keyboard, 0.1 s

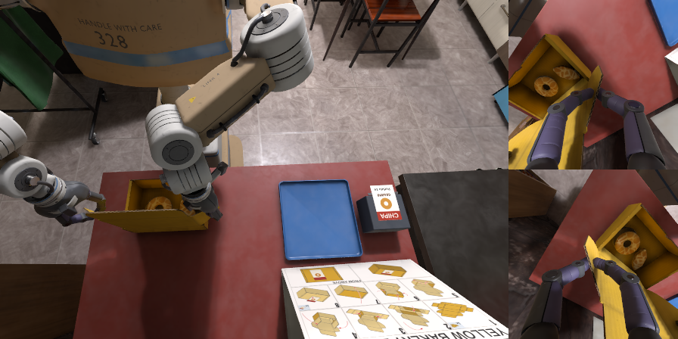R -368 605 118, 1 100 -7, 76 4 65, 0, tips 0 -9 144, 0 5 144. L -94 606 130, 0 100 -7, 81 -4 -58, 0, tips 0 9 145, 0 -5 144. Base. Camera 800, 4 93 37, 100 -5 0

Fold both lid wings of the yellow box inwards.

R> d4 w4 e7 L> a3 w4 q7
